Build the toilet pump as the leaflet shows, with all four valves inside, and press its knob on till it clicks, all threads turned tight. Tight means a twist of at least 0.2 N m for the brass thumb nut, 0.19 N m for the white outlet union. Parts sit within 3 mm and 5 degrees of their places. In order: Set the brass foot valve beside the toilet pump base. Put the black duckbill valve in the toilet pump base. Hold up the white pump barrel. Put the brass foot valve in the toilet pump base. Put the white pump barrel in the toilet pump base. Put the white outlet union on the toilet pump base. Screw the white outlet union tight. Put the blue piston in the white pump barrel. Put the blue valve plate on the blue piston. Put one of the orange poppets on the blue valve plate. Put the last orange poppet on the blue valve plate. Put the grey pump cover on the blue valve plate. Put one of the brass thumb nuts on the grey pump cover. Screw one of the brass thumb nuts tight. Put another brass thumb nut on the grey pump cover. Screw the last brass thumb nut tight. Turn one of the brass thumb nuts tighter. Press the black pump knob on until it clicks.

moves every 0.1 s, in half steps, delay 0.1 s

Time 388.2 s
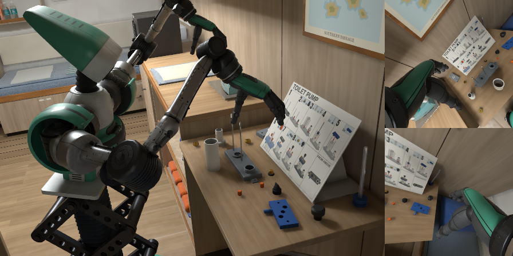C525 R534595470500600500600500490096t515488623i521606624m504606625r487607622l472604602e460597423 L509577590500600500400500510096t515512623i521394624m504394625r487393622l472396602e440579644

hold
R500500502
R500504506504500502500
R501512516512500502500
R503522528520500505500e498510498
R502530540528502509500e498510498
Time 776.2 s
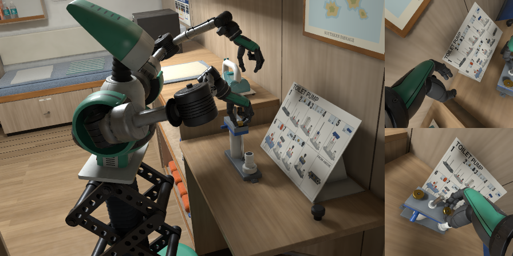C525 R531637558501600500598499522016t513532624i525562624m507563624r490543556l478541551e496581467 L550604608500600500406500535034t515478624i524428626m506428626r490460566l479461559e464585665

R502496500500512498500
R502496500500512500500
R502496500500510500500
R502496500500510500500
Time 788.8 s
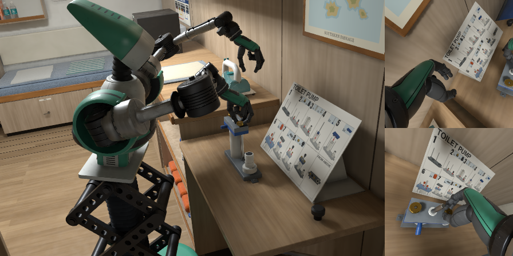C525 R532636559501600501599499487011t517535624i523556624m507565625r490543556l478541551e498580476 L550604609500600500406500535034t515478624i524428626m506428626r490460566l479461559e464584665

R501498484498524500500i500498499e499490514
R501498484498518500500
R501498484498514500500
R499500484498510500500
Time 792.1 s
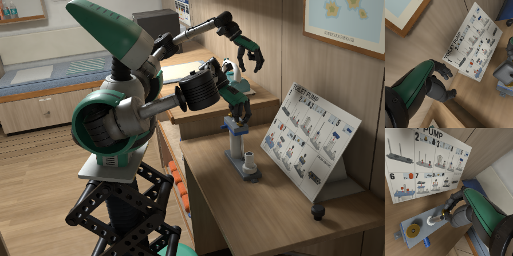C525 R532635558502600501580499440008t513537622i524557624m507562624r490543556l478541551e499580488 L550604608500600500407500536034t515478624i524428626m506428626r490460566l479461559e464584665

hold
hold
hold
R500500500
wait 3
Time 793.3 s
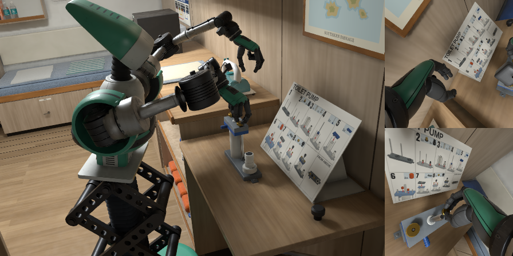C525 R532635558502600501580499440013t514537622i524563625m506565624r490541561l479539556e499580488 L550604608500600500407500535034t515478624i524428626m506428626r490460566l479461559e463584665

R500510498500498502500t501482503i500509501l500500504
Rt501481503i499503500r500501503l500500502
Rt501481503i499500500
R496510504498498500500t501479503r500500501
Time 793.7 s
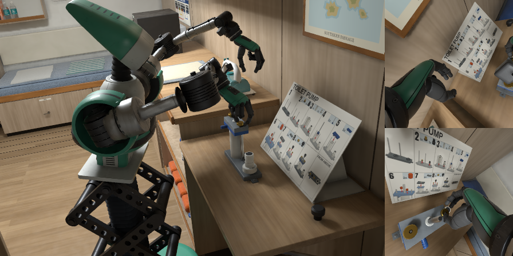C525 R532635557501600501581500441029t515527623i524572625m506571625r490540565l479539560e499580487 L550604608500600500407500536034t515478624i524428626m506428626r490460566l479461559e464584665

R500502502498494500500t500496500
R500498500500476500500t499506500
R500498498500454500500
R500500498500424500500t499506500
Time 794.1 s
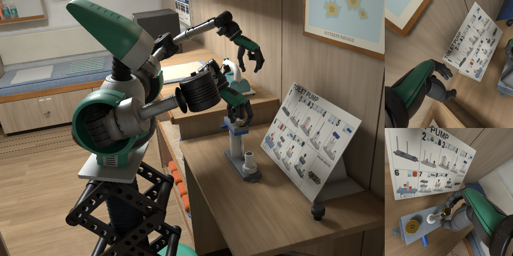C525 R532636558501600500589499455036t515520625i524571626m506571625r490540566l479539560e499580484 L550604608500600500407500535034t515478624i524428626m506428626r490460566l479461559e463584665

R500500500500402500500e488500409
R498500500500390500500
R498500500500388500500
R498500500500388502500e480532413
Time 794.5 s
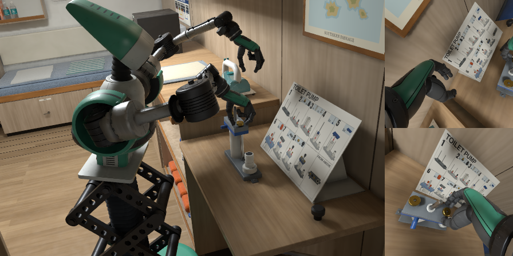C525 R532636558501600500599499515034t515522625i524571626m506571625r490540566l479539560e497580471 L550604608500600500407500535034t515478624i524428626m506428626r490460566l479461559e463584665

R500500500500390502500
R500498500502408500500
R500500500504432500500e491526470
R500500500502462500500
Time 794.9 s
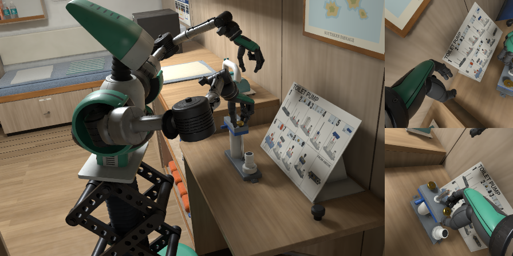C525 R532636558501600500564499577034t515522625i524571626m506571625r490540566l479539560e493588456 L550604608500600500407500535034t515478624i524428626m506428626r490460566l479461559e463584665

hold
hold
hold
R502498500t500507500i500494500m500494500
Rt500513500i500488500m500489500
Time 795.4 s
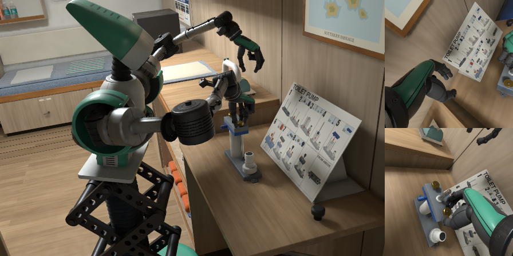C525 R532636558501600500559499581034t515522625i524571626m506571625r490540566l479539560e493588456 L550604608500600500407500535034t515478624i524428626m506428626r490460566l479461559e463584665

Rt500513500i500487500m500488500
Rt500504498i500499499m500499499
Rt501511496i499498498m500499498r500500498l500500498
Rt502521492i498494497m499494496r500500497
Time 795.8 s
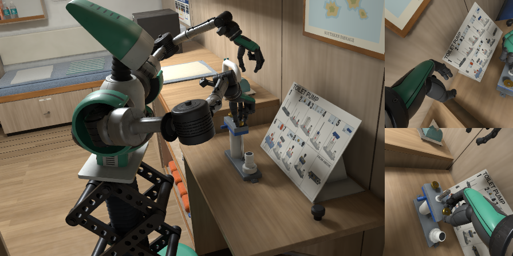C525 R532636558501600500559499581019t515529626i524562626m506563626r490540566l479539560e493588456 L550604608500600500407500535034t515478624i524428626m506428626r490460566l479461559e463584665

R500498500500502500500t503525490i498490496m499490495l501500497
Rt503524491r500500497
R502498502500502500500t503524491i499488496m500489496r500500497l501501497
R502498502500504500500m500490496
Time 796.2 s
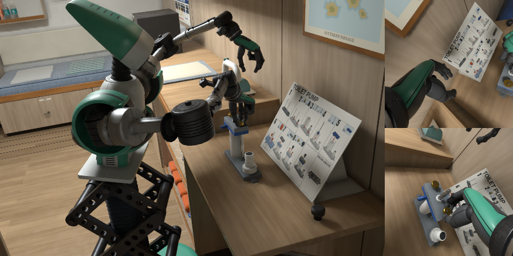C525 R532636557501600500559499580016t515531624i523563625m505563624r490540563l479539557e493588456 L550604608500600500407500535034t515478624i524428626m506428626r490460566l479461559e463584665

R502498502502514500500r500500497l500500498
R500498502502524498500l500500498
R500496502500528498500t503525491i498490497r500501497l500500498
R502496502500530500500
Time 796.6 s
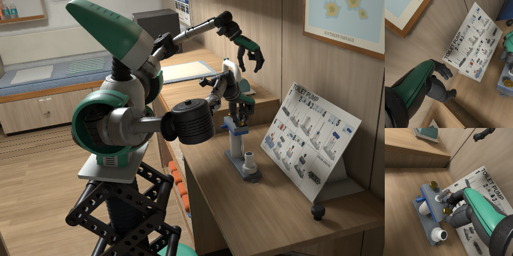C525 R532636558501600501566499575016t514531624i524561625m506563624r490540559l479540554e493588456 L550604608500600500407500535034t515478624i524428626m506428626r490460566l479461559e463584665

R502498502500530500500l500501498
R502498500500532500500
R502496500500532498500t508525491m500489496r499501499e503480518
R502496500500530498500
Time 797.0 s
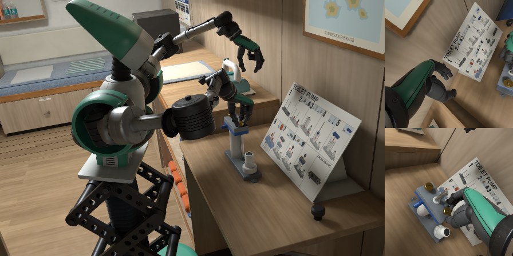C525 R531636558501600501581499558016t510531624i524560625m506564625r490541557l479541552e494585459 L550604608500600500406500535034t515478624i524428626m506428626r490460566l479461559e463584665

R502496500500524500500
R502498500500516500500t511525491m499488495r500501499l500501499
R504498500500512500500
R502496498500512500500t513525491i497491497m499487494r500501499
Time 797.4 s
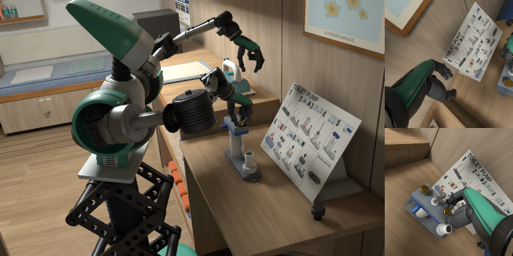C525 R531636558501600501588499547016t509531624i525560625m507564625r490542557l478541551e494584461 L550604608500600500406500535034t515478624i524428626m506428626r490460566l479461559e464584665

R502496500500512500500
R502496500500512500500t514525491i497490496
R502498500500512500500
R500498502500510500500t514525490m500491496r500501500
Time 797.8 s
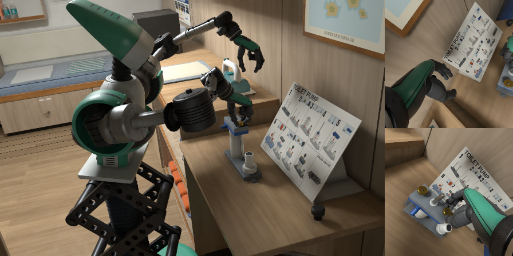C525 R532636557501600501592499540015t510531624i524562625m506561624r490543556l478542551e495583462 L550604608500600500407500536034t515478624i524428626m506428626r490460566l479461559e464584665

R500496504498510498500
R500496504500510500500
R500498504500512500500t514525490i497487495
R498498504500512500500
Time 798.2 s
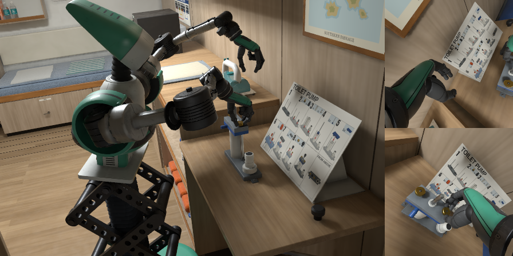C525 R532636557501600501594499534016t511531624i524562625m506561624r490543556l478542551e495583464 L550604608500600500407500535034t515478624i524428626m506428626r490460566l479461559e464584665

R498496504500518500500t515526490
R500498502500526500500t508526490
R500498502500530500500e505486528
R500498500500532500500t499522492i498489496m499489496
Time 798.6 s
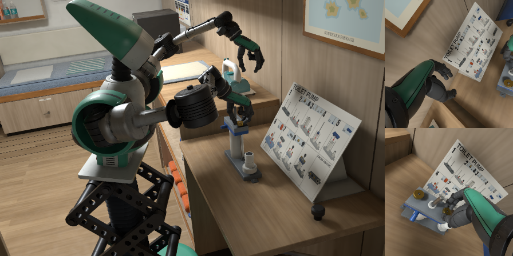C525 R532636558501600501598499520011t525535623i523560624m506562624r490543556l478542551e496581468 L550604608500600500406500535034t515478624i524428626m506428626r490460566l479461559e463584665

R500496496500532500500t493515495m499488495
R496498494500530500500t491508497i499493498m500490496
R494500494498530500500t491509497i499492498m500490496
R494500492498532500500m500489496
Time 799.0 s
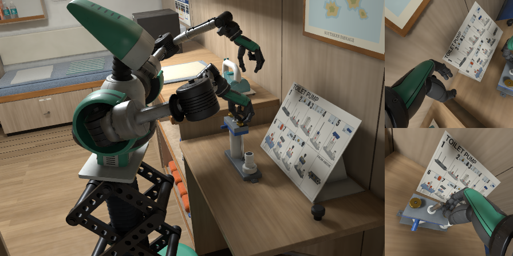C525 R532636559502600501600498500000t527547619i523557624m506561624r490543556l478542551e497580473 L550604609500600500406500535034t515478624i524428626m506428626r490460566l479461559e463584665

R494500492498532500500t491510496i499492497
R496500492500530500500t492511496i499491497m499487495
R494502492500530502500m499486494e503496526
R494502490498530502500t492511495e501492524
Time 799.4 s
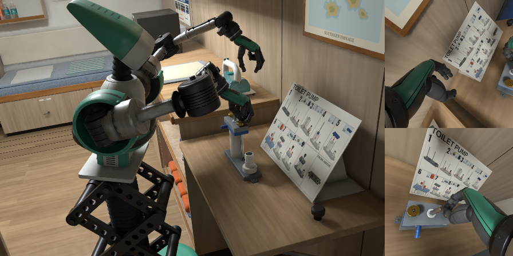C525 R533636559502600501598498479000t526548620i523556624m507562626r490543556l478542551e498579478 L550604609500600500406500535034t515478624i524428626m506428626r490460566l479461559e464584665

R492502492498524502500i498490496m499486494
R492502492498516502500t492510496
R492502492498512502500t491509496i498491497m499487495
R492502492498510500500
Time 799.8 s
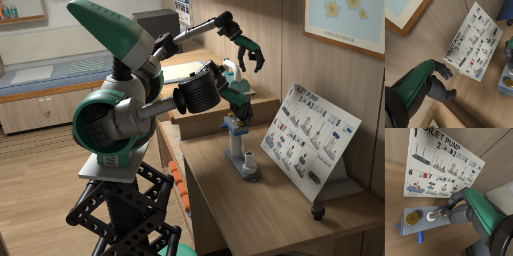C525 R533636559502600501594499465000t527547620i523556624m506561626r490543556l478542551e498579482 L550604609500600500407500535034t515478624i524428626m506428626r490460566l479461559e464584665

R492504492498510500500t491509496i499492497m499488495
R492504492498512502500t491507497i499493497m499489495
R492504492498518502500t491506498
R492504492500524502500i499494498m499490496
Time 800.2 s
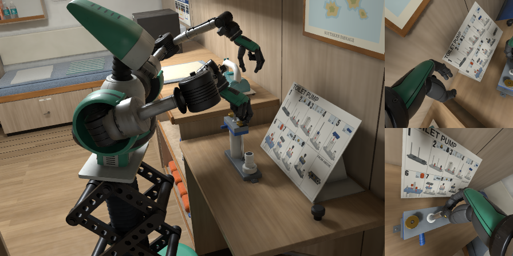C525 R533636559502600501591498458000t527546621i523556624m506561626r490543556l478542551e498579484 L550604609500600500407500535034t515478624i524428626m506428626r490460566l479461559e463584665

R490504492500522502500t491506498
R490504494498516502500m500490496
R490504494498512502500i499495498
R490506494498510502500t491506498
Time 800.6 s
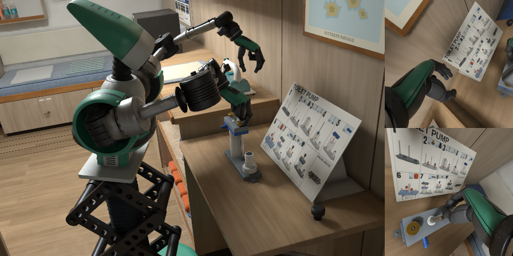C525 R533635558502600501585499447000t526545621i523555625m506561626r490543556l478542551e499579486 L550604609500600500407500535034t515478624i524428626m506428626r490460566l479461559e464584665

R490506494498510502500m499491496
R490506494498510504500t491505498
Ri500496498
hold
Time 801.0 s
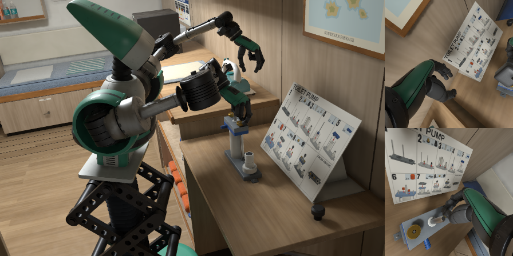C525 R533635558502600501580499440000t526545622i523555624m507562626r490543556l478542551e499580489 L550604609500600500407500535034t515478624i524428626m506428626r490460566l479461559e463584665

R490506494500500502500t491506497m499490496
Rt491509497i499495498m499489496
Rt491510496i498494498m499488495
R498498498500500500500t491511496
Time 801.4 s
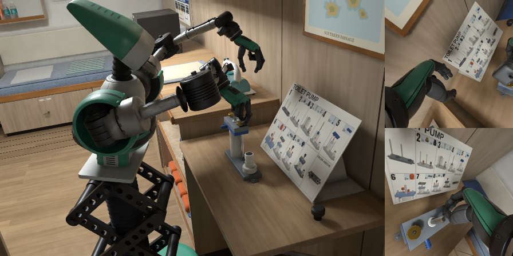C525 R533635558502600501580499440000t526544621i524555624m506562626r490543556l478542551e499580488 L550604609500600500407500535034t515478624i524428626m506428626r490460566l479461559e463584665

Ri499493498
Rt492510496
R492502498t492504499i500495498m500494498l500500501
Rt491498501i499498499m500497499r500499501l501499502
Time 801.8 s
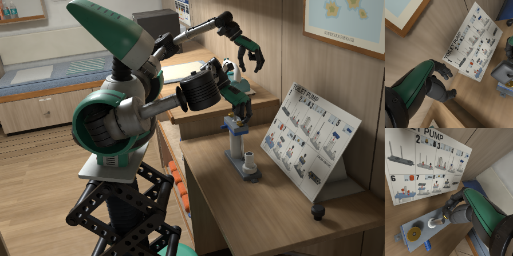C525 R534635558503600502580499440000t525546621i524556625m506558625r490543556l478542551e499580488 L550604608500600500407500535034t515478624i524428626m506428626r490460566l479461559e464584665

R498498500500500500500t491497501r500498503l501499503
Rm500497499r500498504l501499503
Rl500499503
Rr500500502
hold
R492502498i500499500m500499500r500500501
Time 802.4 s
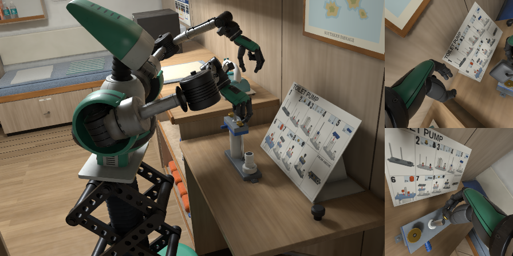C525 R534635558504600502580498440000t523544622i523556625m506557624r490541561l478540555e499580489 L550604608500600500407500535034t515478624i524428626m506428626r490460566l479461559e463584665

R486508495498498504500t492492502i501504501m500504501r500500502l501500502e498492500
R482510493t492483503i501511501m500511501r500498503l501499503e498488498
R484510493498496504500t491478503i501513500m500513501r500498504e496488498
R488510495498496504500t488474504m500511501r500499503l500499503e496488502
Rt487478502m500505500e498494500
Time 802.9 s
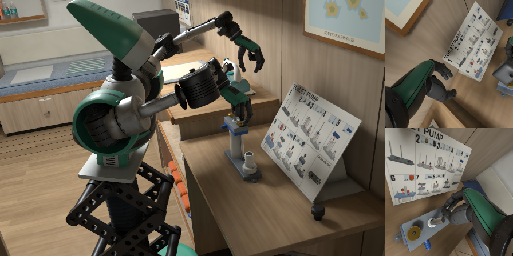C525 R532636558502600501581499441021t522532624i524567626m506568625r490539564l479539558e498577488 L550604609500600500406500535034t515478624i524428626m506428626r490460566l479461559e464584665

R496502498t493488500r500501501
R498500500500498502500t500499500
R500500500t503504500
R500500500500498500500t503506500
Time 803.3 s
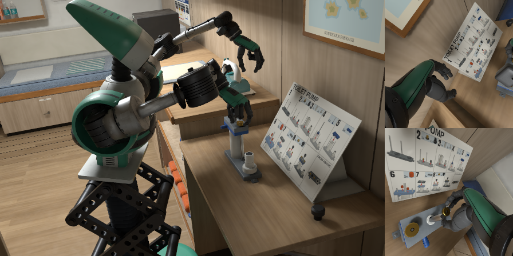C525 R532636557501600500581499442038t513518625i524570625m506571625r490540566l479539560e498577488 L550604608500600500407500535034t515478624i524428626m506428626r490460566l479461559e464584665

R500498500500490500500
R500498500500470500500
R500498500500444500500
R500500500500418500500
